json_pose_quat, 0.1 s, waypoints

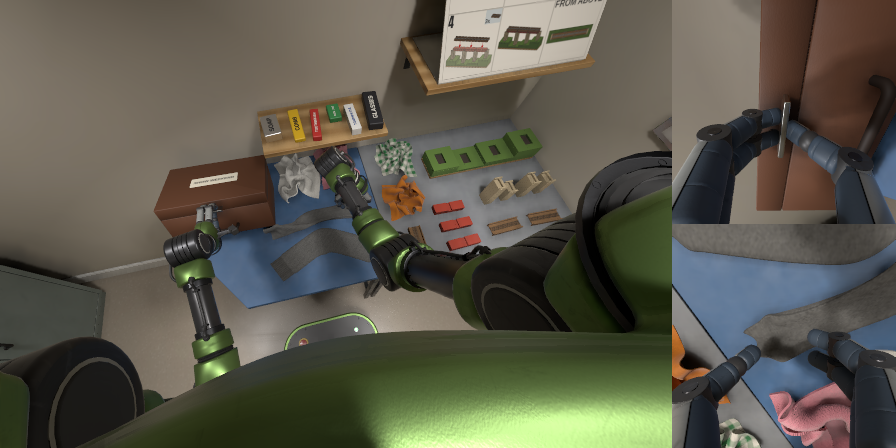R 533 -181 72, 0 0 -100, 34 94 0, 45, tips 0 -31 146, 12 31 147, -12 31 147. L 543 257 195, 91 -1 -41, -41 0 -91, 0, tips 0 8 143, 12 -9 145, -12 -9 145. Base. Camera 92 -14 939, 40 -10 -91, -24 -97 0
{"right": {"position": [0.533, -0.181, 0.072], "rotation": [0.002, -0.174, -0.985, 0.000], "gripper": 0.045, "thumb": [0.000, -0.031, 0.146], "index": [0.012, 0.031, 0.147], "middle": [-0.012, 0.031, 0.147]}, "left": {"position": [0.543, 0.257, 0.195], "rotation": [0.384, -0.591, 0.594, -0.387], "gripper": 0.000, "thumb": [0.000, 0.008, 0.143], "index": [0.012, -0.009, 0.145], "middle": [-0.012, -0.009, 0.145]}, "base": [0.000, 0.000, 0.000]}

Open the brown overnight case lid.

{"right": {"position": [0.532, -0.170, 0.077], "rotation": [0.004, -0.210, -0.977, -0.038], "thumb": [0.000, -0.032, 0.146]}, "left": {"position": [0.543, 0.258, 0.196], "rotation": [0.384, -0.592, 0.594, -0.386], "thumb": [0.000, -0.013, 0.130], "index": [0.012, 0.005, 0.138], "middle": [-0.012, 0.010, 0.135]}}
